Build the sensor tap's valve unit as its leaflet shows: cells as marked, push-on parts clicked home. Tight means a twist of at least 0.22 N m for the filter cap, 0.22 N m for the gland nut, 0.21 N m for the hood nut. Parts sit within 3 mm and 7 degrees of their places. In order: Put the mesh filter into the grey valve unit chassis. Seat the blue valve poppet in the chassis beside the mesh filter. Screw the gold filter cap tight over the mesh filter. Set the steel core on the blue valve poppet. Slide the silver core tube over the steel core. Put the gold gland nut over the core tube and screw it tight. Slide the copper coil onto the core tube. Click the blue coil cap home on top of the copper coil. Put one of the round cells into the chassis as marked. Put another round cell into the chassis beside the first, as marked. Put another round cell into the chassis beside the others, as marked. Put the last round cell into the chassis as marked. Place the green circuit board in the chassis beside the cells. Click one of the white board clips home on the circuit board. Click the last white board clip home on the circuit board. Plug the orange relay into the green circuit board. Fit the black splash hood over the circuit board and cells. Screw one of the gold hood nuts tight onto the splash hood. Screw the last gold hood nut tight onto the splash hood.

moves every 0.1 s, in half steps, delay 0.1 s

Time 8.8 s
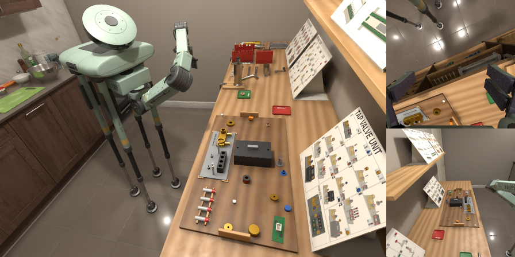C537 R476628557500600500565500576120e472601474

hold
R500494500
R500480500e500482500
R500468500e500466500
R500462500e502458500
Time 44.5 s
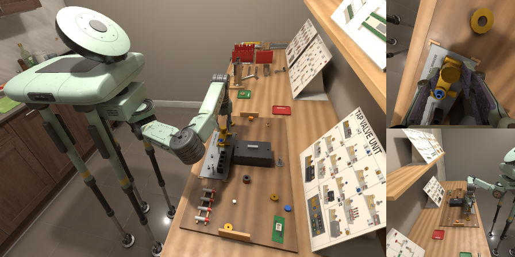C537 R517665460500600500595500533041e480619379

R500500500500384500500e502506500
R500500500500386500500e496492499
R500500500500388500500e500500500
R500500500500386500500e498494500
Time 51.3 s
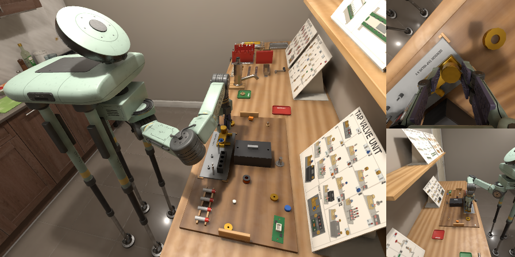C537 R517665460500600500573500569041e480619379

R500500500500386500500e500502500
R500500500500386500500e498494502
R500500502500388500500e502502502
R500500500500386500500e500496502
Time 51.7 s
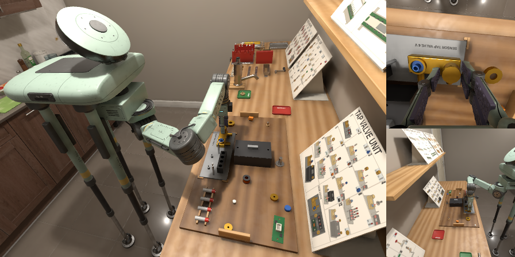C537 R517665460500600500499500600040e480619379

R500500500500386500500e502504500
R500500500500390500487
R500500500500424500500
R502502500500468500500
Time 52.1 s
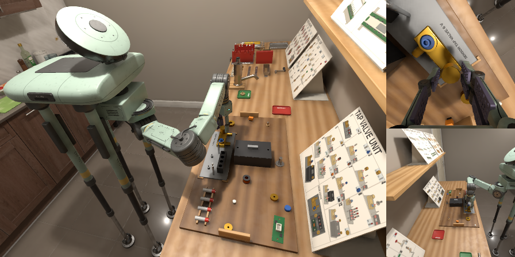C537 R517665460500600501433499574035e481623379

R500500500
hold
hold
R500500500500504500493
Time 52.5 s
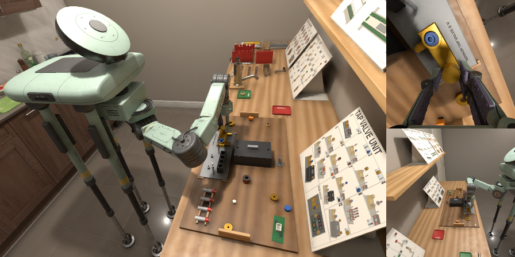C537 R517665460500600501430499572033e482623379

R500500500500540500504
R500500500498588500500e484456500
R500500500498616500500
R500500500500622500500
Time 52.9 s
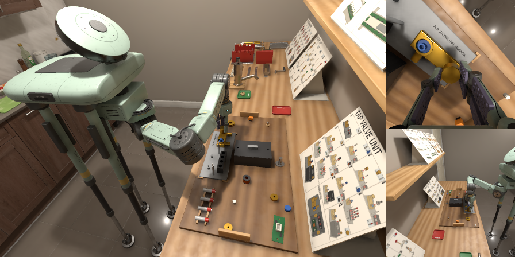C537 R517665460500600500475500597033e479616379

R500500498500624500500
R502500498500624500500e489474505
R502500498498622500500e497488503
R502500498498622500500e500498502
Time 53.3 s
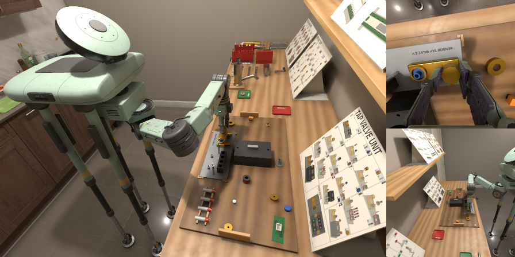C537 R517665460500600501560500580033e476610379

R502500498498624500500e500500498
R502500498498624500500e500496500
R502500498498622500500e505502503
R502500498498622500500e500496502
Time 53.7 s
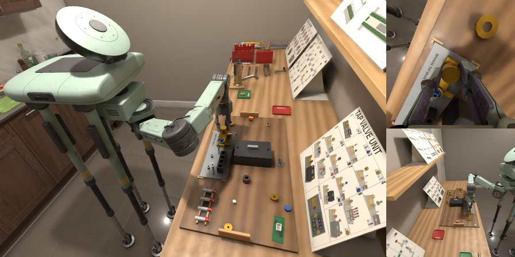C537 R517665460500600501600500504033e476610380

R502500498498624500500e500500498
R499500496498624500500e500500500
R499500496498622500500e500500500
R499500496500622500500e502506500
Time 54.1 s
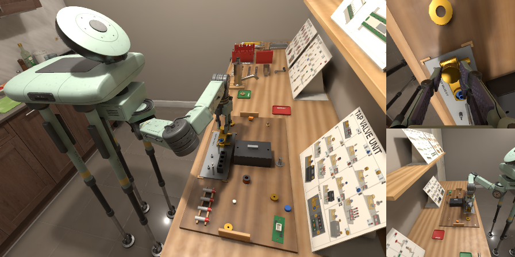C537 R517665460500600500565500424033e476610380

R499500496500624500500e498496500
R499500496500626502500e502504502
R499502496500624502500e500500502
R499502496500622502500e500502500
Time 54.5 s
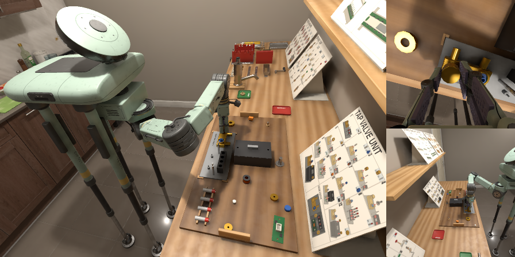C537 R517665460500600500483500402033e476610380

R500502498500624500500e500502500
R498502498500622500500e500500500
R498502498500622500500e502504500
R498502498500620500500e498496500
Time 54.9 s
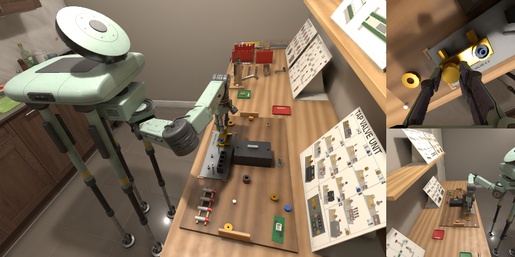C537 R517665460500600500412500452033e476610380

R500502498500584500500
R500502498500536500500
hold
hold
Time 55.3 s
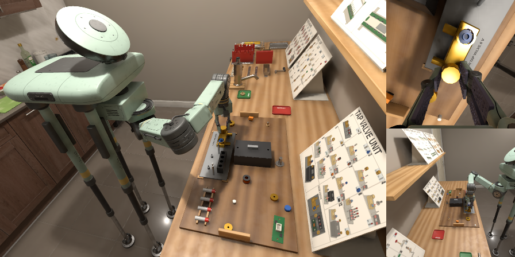C537 R517665460500600500401500489033e475608380

R500500500500500500500
hold
hold
hold
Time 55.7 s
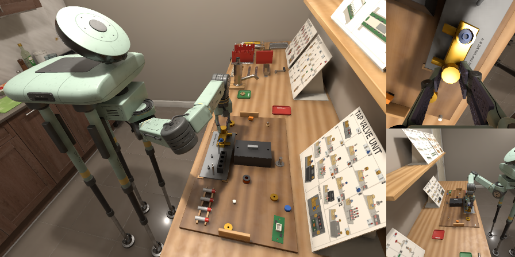C537 R517665460500600500401500489033e475608380

R500500500500500500510
R500500500500500500508
hold
hold
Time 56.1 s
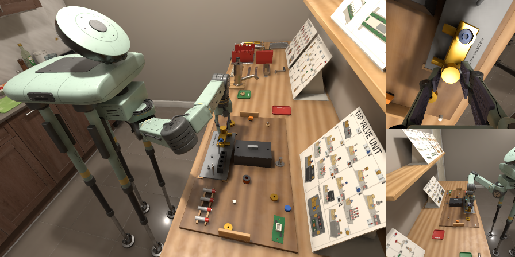C537 R517665460500600500401500489041e475608380

R500500500500498500500
R500500500500470500500
R500498498500426500500
R500498500500396500500
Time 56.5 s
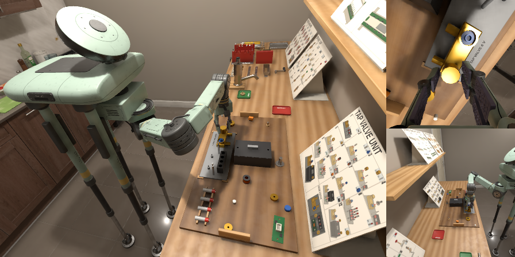C537 R517665460500600500407500464041e476611379

R500500500500388500500e524552499
R500500500498386500500
R500502500498388500500e510520500
R500500500500386500500e504508501
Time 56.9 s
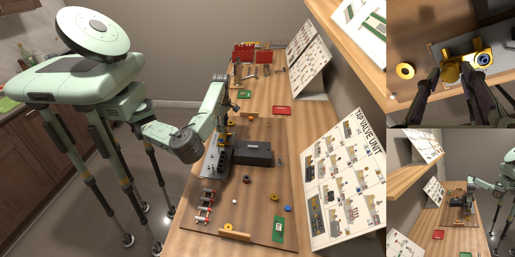C537 R517665460500600500462500408041e480619379

R498500500500386500500e498496500
R500500500500386500500e500502500
R500500500500386500500e496490501
R500500500500384500500
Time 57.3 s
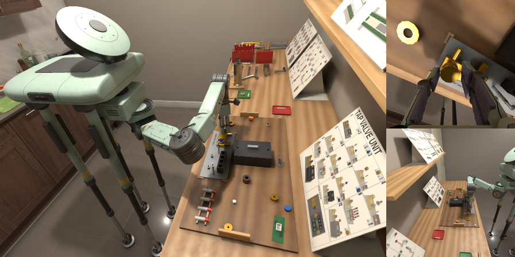C537 R517665460500600500541500409041e480619379

R500500500500384500500e498494500
R500502500500388500500e500502500
R500500500500388500500e500500500
R500500500500386500500e502506500
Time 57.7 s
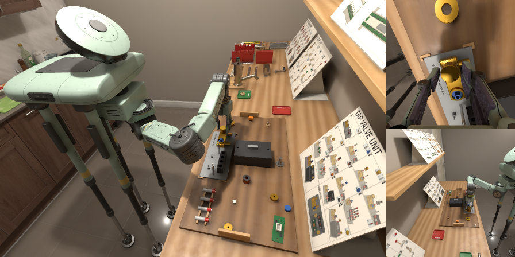C537 R517665460500600500595500470041e480619379

R500500500500388500500e500498502
R500500500500384500500e500500500
R500500500500386500500e498496500
R500500500500388500500e500500500
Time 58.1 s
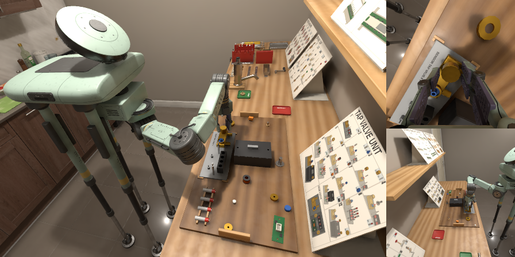C537 R517665460500600500587500549041e480619379

R500500500500386500500e500498502
R500500500500384500500e500500500
R500500500500388500500e498496500
R500500500500388500500e500498502
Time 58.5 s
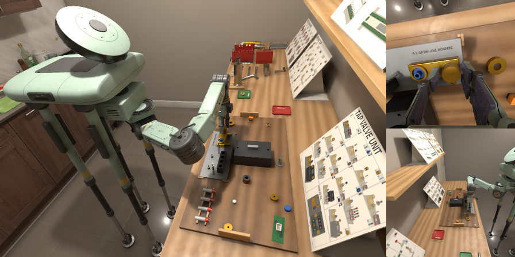C537 R517665460500600500522500597041e480619379

R500500500500388500500e504508501
R500500500500386500500e500502498
R500500500500388500486
R500500500500416500500
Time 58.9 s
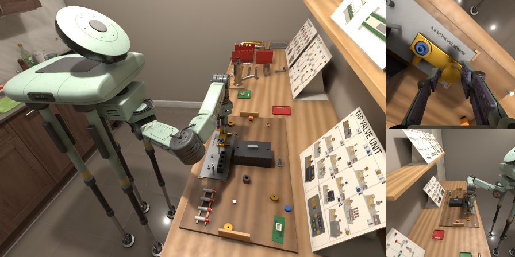C537 R517665460500600500444500583040e480620379

R500500500500460500500
hold
hold
R500500498498500500493
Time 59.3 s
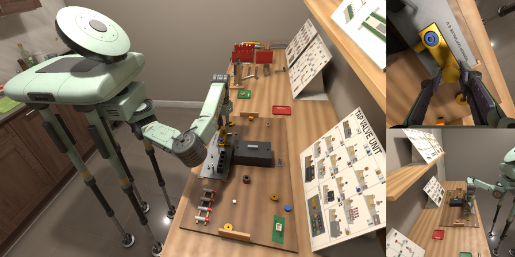C537 R517665460500600501430499572033e481623379

R500500498498500500504
R500500500500530500500
R500500500500580500500e483462498
R500500498500612500500
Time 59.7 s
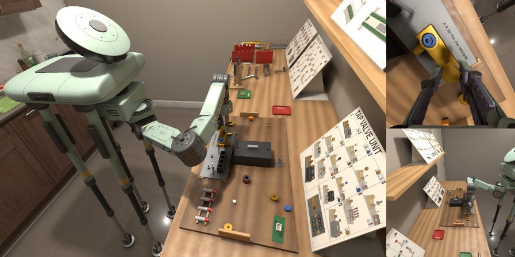C537 R517665460500600500451499587033e480619379

R500500498500622500500
R500500498498622500500
R502500498498626500500e489468506
R502500498498624500500e493480504
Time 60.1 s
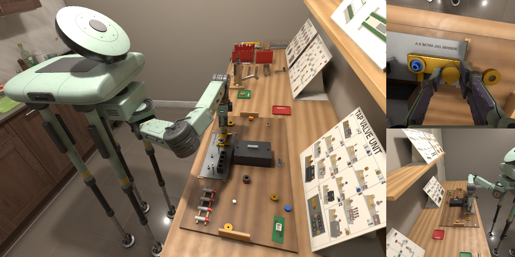C537 R517665460500600501535499594033e476610379

R502500498498626500500e500496502
R502500498498622500500e500498500
R502500498498624500500e500498500
R500500498498622500500e502502500
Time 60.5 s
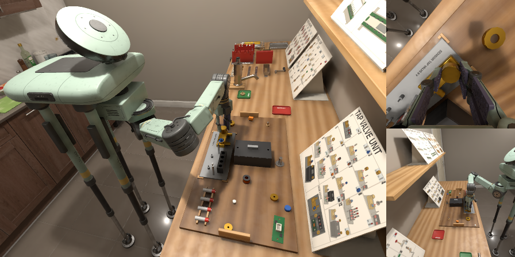C537 R517665460500600501595500530033e476609380

R500500498498624500500e498494500
R500500498498624500500e502502500
R500500498498622500500e500498500
R499500496500622500500e500502500
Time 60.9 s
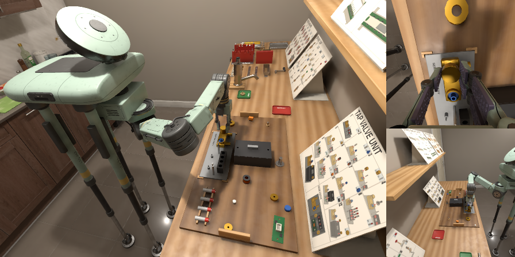C537 R517665460500600500583500445033e476609380

R499500496500624500500e500500500
R499500496500624500500e498498500
R500500498500624502500e502504500
R500500498500622502500e498498500
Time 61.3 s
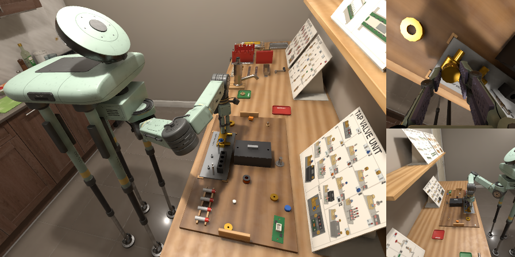C537 R517665460500600500508500400033e476609380

R500500498500622502500e500500500
R500500498500624500500e500502498
R500500498500622500500e500502498
R500500498500624500500e500504498
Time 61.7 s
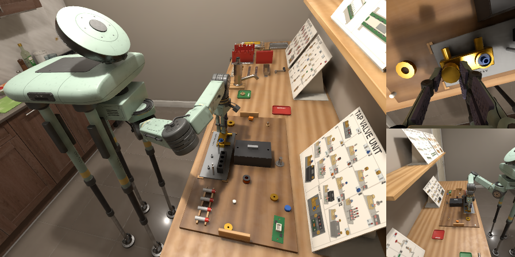C537 R517665460500600500428500431033e476609380

R500500498500622500500e498496500
R500500498500592500500
R500500498500544500500
R500500498500510500500
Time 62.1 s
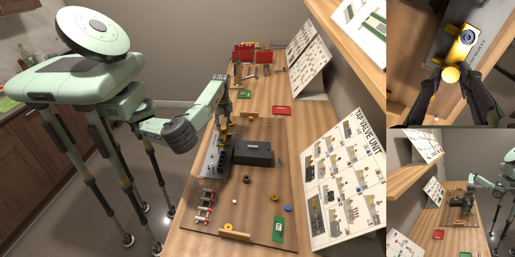C537 R517665460500600500401500487033e475607380

hold
R500500498500500500510
R500500498500500500508
hold
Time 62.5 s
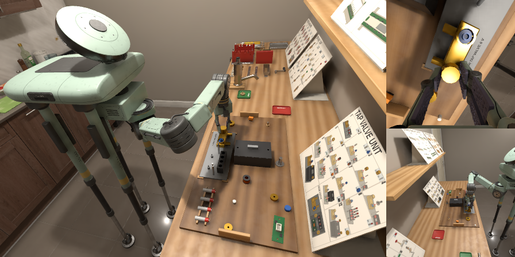C537 R517665460500600500401500488037e475607380

hold
R500500500500498500500
R500500500500468500500
R500500500500420500500e518540496
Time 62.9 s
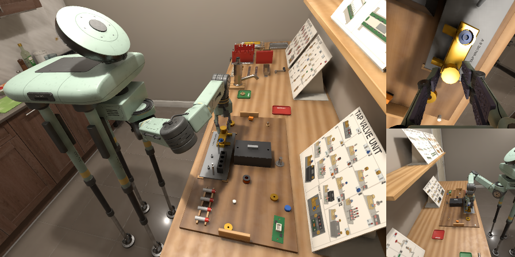C537 R517665460500600500402500479041e475608380

R500500502500388500500
R500502502500378500500
R500500500500378500500
R500500500500380500500e510522500
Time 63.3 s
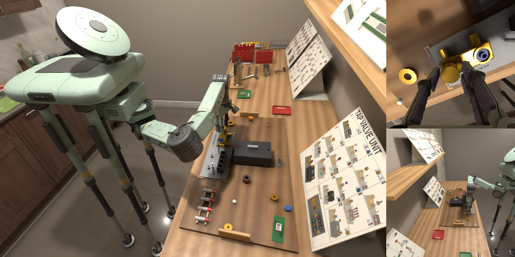C537 R517665460500600500450500413041e480619379

R500500500500378500500e502502502
R500500500500376500500e501494504
R500500500500376500500e502502502
R500500500500376500500e500500500
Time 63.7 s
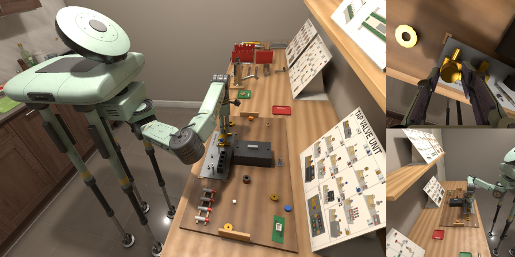C537 R517665460500600500537500407041e480619379

R498500500500378500500e500500500
R500500500500378500500e500500500
R500500500500376500500e502504500
R500502500500376500500e500500500
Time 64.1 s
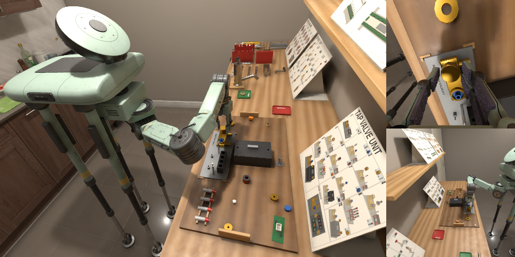C537 R517665460500600500596500470041e480619379

R500500500500378500500e498494500
R500500500500378500500e500500500
R500500500500378500500e498498498
R500500500500376500500e502504502
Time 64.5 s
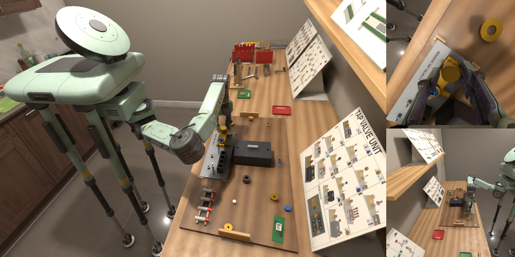C537 R517665460500600500583500556041e480619379

R500500500500378500500e500500500
R500500500500378500500e502506500
R500500500500376500500e496492499
R500500500500376500485e502504502
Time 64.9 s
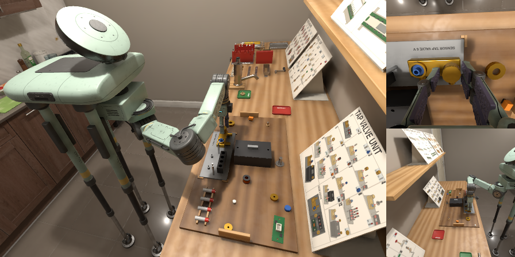C537 R517665460500600500509500600041e480619379

R500500500500408500500
R500500500500456500500
hold
hold
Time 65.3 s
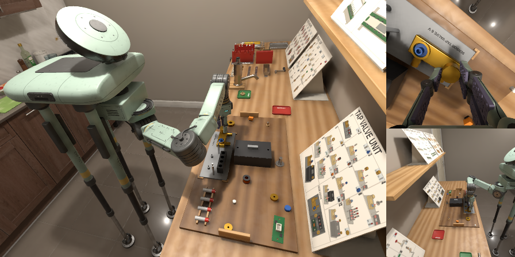C537 R517665460500600500467500594034e481621379

hold
hold
R500500500500530500500
R500500500500574500500
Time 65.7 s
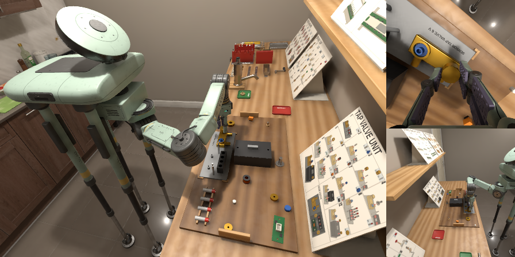C537 R517665460500600500475500597033e481621379

R500500498500604500500
R500500498500614500500e478448503
R502500498500614500500
R502500498500612500500e488476503
